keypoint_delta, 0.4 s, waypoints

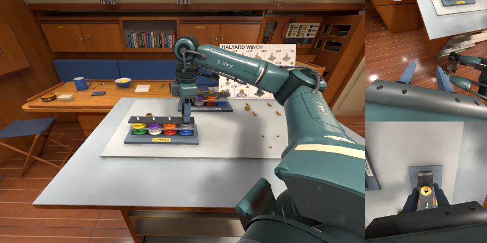R 11 269 449, 0 100 0, 17 0 -99, 38. L -465 196 30, 28 81 52, 88 0 -47, 50. Base. Head -40 33. Camera 368, 0 55 83, 100 0 0

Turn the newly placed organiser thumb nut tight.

R513501494503501499503501499 L500500500500499500500499500 B500500500
